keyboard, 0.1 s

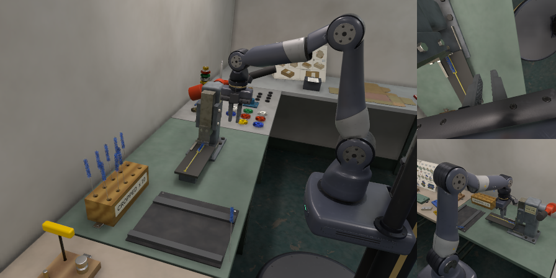R 126 454 1058, 0 100 0, 96 0 -29, 18. Base. Camera 660, 3 46 89, 100 -6 0

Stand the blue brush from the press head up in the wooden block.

> a16 f16 s4
